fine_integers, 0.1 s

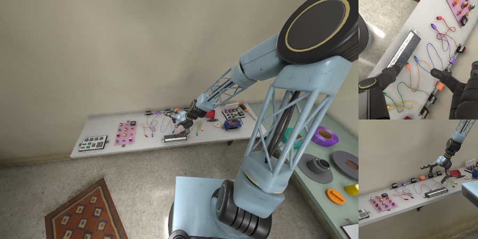R 534 248 127, 20 41 -89, 65 62 44, 75, tips 0 -58 176, 30 125 156, 0 41 170, -30 125 156. Camera 16 208 831, 64 4 -77, 6 -100 0
53355,24814,12666,11447,27953,7373,7526,0,-5804,17562,3034,12505,15645,0,4051,17027,-3034,12504,15646

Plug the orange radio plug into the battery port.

54014,24892,11882,13569,26770,8334,5884,0,-4904,17562,3034,12580,15562,0,3051,16026,-3034,12580,15562
